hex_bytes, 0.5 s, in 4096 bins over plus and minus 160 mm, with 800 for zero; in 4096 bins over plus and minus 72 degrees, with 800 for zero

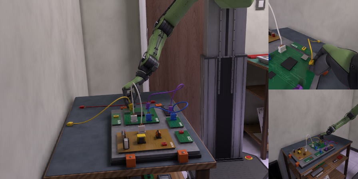R -33 436 1286, 2 94 -33, -97 -6 -22, 0, tips 23 40 122, 15 65 126, 7 45 63, -10 43 56. Base. Camera 1271, -1 27 96, 100 5 0

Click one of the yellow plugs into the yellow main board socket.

7FB7E881080975F7A4FFF800800800800800800800800800800800800800800800
